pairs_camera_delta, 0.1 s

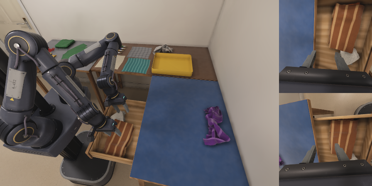R -136 221 715, 37 63 68, -91 11 39, 55. L -104 109 821, 34 74 58, -91 11 39, 55. Base. Camera 1589, -5 -69 -72

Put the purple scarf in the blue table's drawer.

R: position x=-1 y=+0 z=+0 | L: position x=-1 y=+0 z=+0 | base forward=+3 left=+1 turn_left=+0.0
